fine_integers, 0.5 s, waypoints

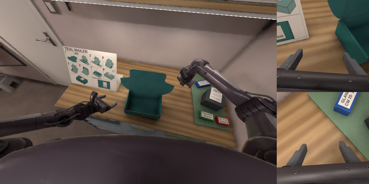R 598 -342 83, 33 -36 -87, -71 -71 2, 77. L 419 215 95, 66 -40 -64, -53 -85 -2, 95. Base. Head 3 58. Camera 124 4 692, 53 2 -85, 4 -100 0
59796,-34214,8334,26315,-10851,6809,7681,41921,21463,9515,25584,-7427,12060,9521,0,0,0,440,10115

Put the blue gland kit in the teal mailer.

63742,-49698,8130,21726,-16615,6260,7681,41916,21400,9524,25586,-7429,12063,9520,-10,1,1,443,10115
